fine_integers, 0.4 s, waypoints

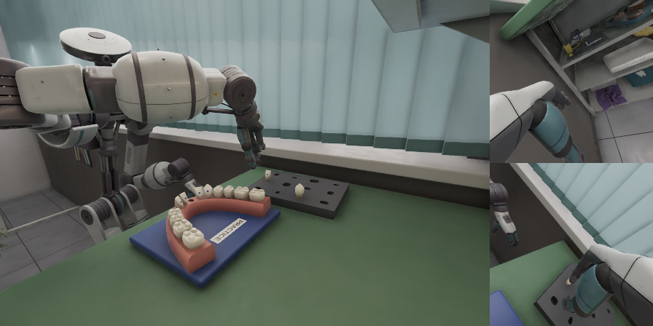R 721 -102 1213, 14 2 -99, -3 100 1, 17, tips 21 32 153, 23 85 155, 9 54 92. L 354 126 847, 0 0 -100, -100 0 0, 119, tips 21 14 152, 30 -130 154, 6 -130 154. Base. Camera 933 -763 1423, -33 89 -30, 94 34 -4
72086,-10178,121286,-479,29984,249,1694,2129,3206,15305,2311,8457,15526,900,5422,9243,35399,12577,84661,-22199,22194,1,11900,2137,1351,15194,2996,-12960,15360,580,-13011,15448,0,0,0

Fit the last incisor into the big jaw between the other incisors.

74772,-3951,119618,1833,29892,-127,1749,2147,3198,15302,2309,8455,15524,898,5449,9232,35338,12598,84559,-22214,22214,1,11900,2136,1347,15195,2996,-12955,15362,580,-13005,15450,10,0,-2
